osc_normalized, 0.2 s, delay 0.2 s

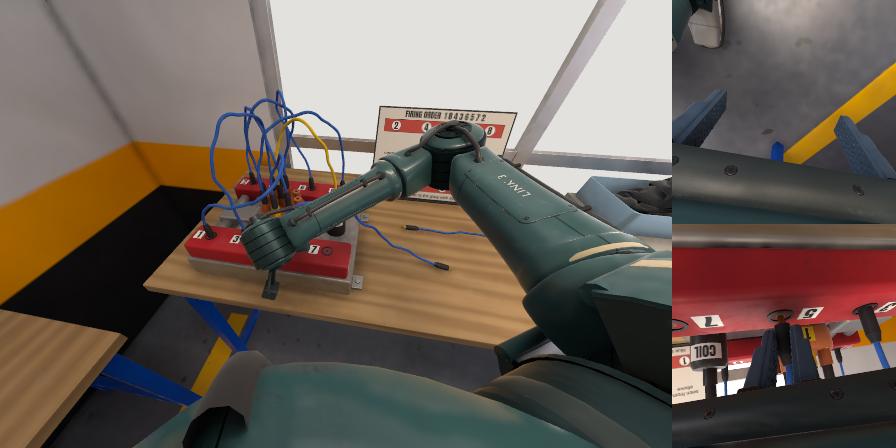R 480 -39 940, 70 -12 -71, 18 98 1, 14. L 53 376 425, -1 -2 -100, 1 100 -2, 110. Base. Head -20 43. Camera 107 -28 1320, 69 -25 -68, -34 -94 0

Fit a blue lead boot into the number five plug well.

[-0.005, 0.003, -0.079, 0.000, 0.000, 0.000, 1.00, 0.000, 0.000, 0.000, 0.000, 0.000, 0.000, -1.00, 0.000, 0.000, 0.000, 0.000, 0.000]
